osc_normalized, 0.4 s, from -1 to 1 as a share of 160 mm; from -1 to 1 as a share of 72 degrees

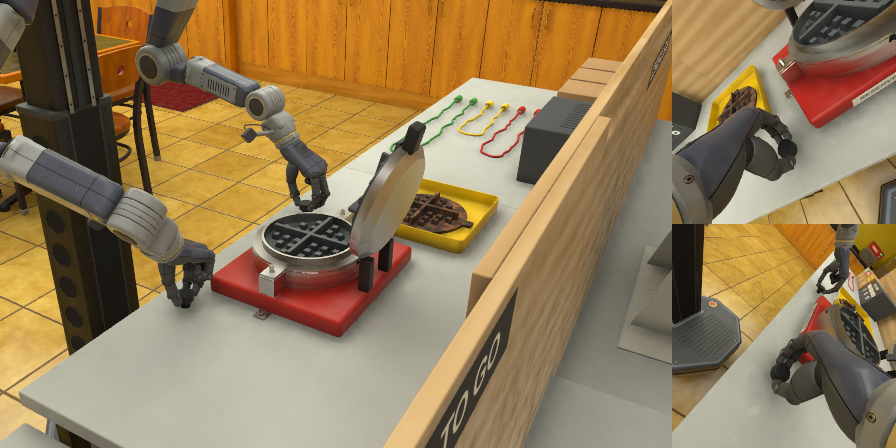R 367 -206 829, 0 0 -100, -13 99 0, 23, tips 15 28 124, 24 66 125, 6 66 125, -10 41 57, -22 41 52. L 364 206 833, 0 0 -100, -100 1 0, 23, tips 15 -28 124, 24 -66 125, 6 -67 125, -10 -41 57, -22 -41 52. Base. Camera 1051 -922 1484, -42 78 -47, 87 49 3

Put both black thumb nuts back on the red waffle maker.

[0.037, 0.021, 0.224, 0.000, 0.001, 0.039, 0.83, 0.006, 0.024, -0.007, -0.004, -0.012, -0.002, 0.000, -0.011, 0.000, -0.005, 0.008, -0.011, -0.002, 0.007, -0.006, 0.073, -0.045, 0.265, 0.001, 0.001, 0.144, 0.83, -0.001, -0.015, -0.005, 0.000, 0.000, 0.000, 0.000, 0.000, 0.000, -0.001, -0.012, -0.010, -0.002, -0.005, -0.006, 0.000, 0.000, 0.000]
